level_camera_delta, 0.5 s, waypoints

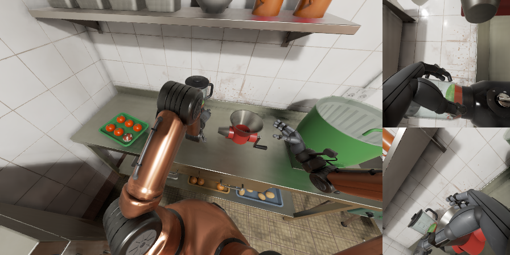R 348 397 338, -83 -15 53, 53 9 85, 81, tips 13 -10 103, 18 89 104, 3 90 105, -11 90 102. L 72 556 573, -13 63 77, -70 49 -52, 65, tips 13 -1 105, 20 -78 105, 5 -79 105, -8 -34 55. Camera 1651, 0 75 66, 100 0 0

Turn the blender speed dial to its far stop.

L499598505517522541501t500500500i500500500m500500500r500500499
